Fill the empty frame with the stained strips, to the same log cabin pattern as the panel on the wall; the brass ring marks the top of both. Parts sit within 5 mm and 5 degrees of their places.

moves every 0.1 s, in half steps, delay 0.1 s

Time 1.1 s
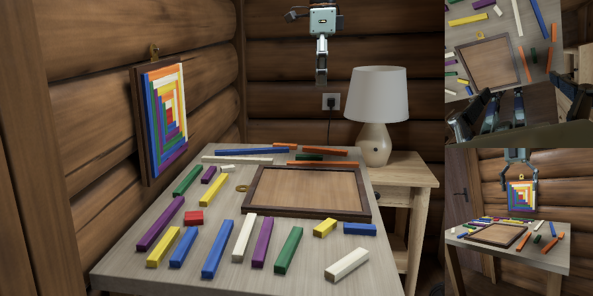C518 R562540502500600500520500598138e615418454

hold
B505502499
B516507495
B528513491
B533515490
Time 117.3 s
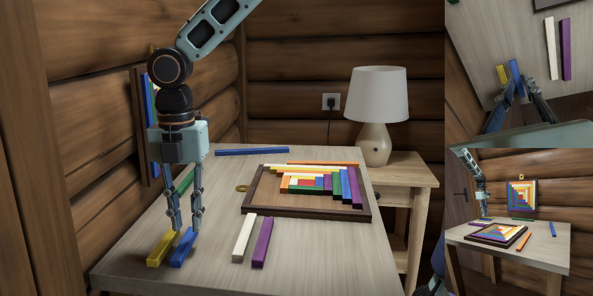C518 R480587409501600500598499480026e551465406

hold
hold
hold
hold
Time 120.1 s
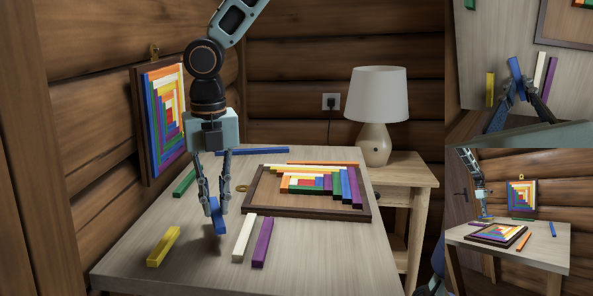C518 R495583419501600506598498519019e557452409

R550498534506466494500
R552500535506466494500
R552500535506466494500
R550500534506466494500
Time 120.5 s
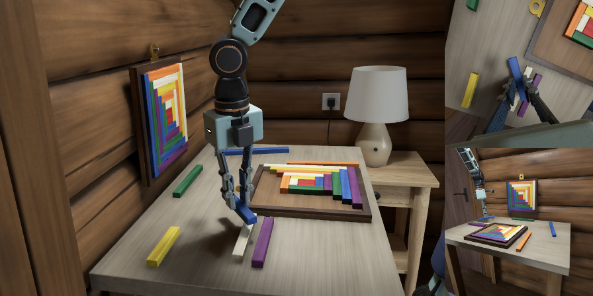C518 R507583427502599511590493544019e560446412

R550500534507466492500
R550500534505466491500
R552500535505466491500
R552498535505466491500
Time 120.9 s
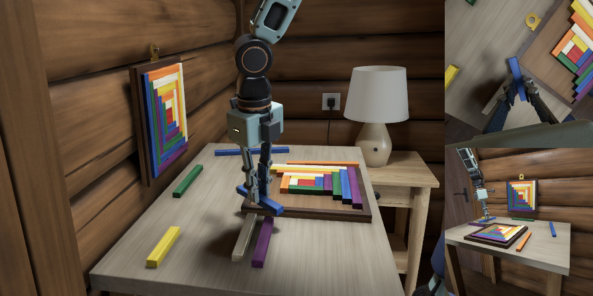C518 R517583434503599516575487565019e563441415

R552500535505466491500
R550500534505466491500
R550500534505466491500
R550500534505466491500
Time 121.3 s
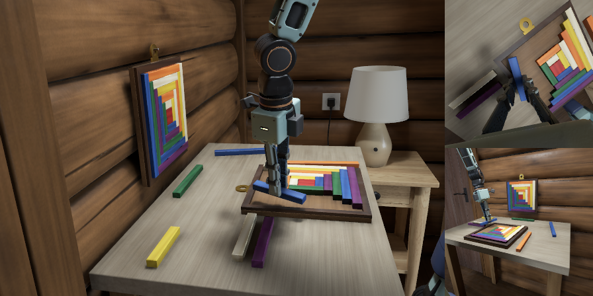C518 R529583442504598520554481582019e566438417

R550502534505468491500
R546504529505472491500
R539504525505476491500
R527506517504482493500
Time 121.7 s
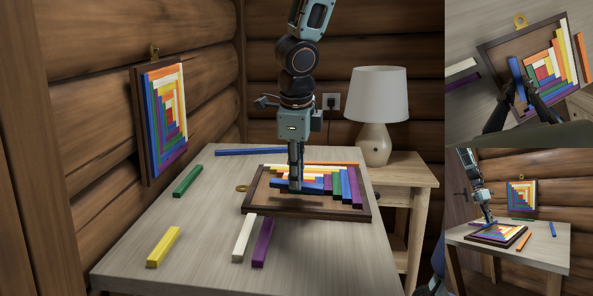C518 R540584450505597525530475592019e568435418

R517506511503488495500
R508504507
hold
R500500500
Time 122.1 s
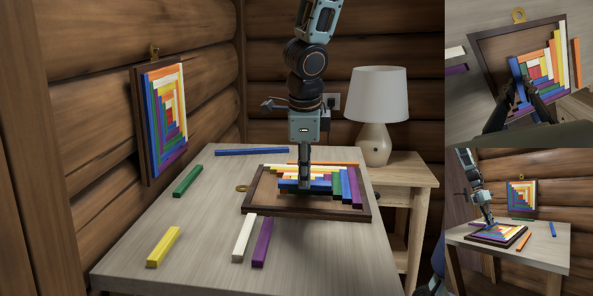C518 R543585452506596527522472594019e568436418

hold
R500502500
R500512500
R500520500499500502500
R502522501
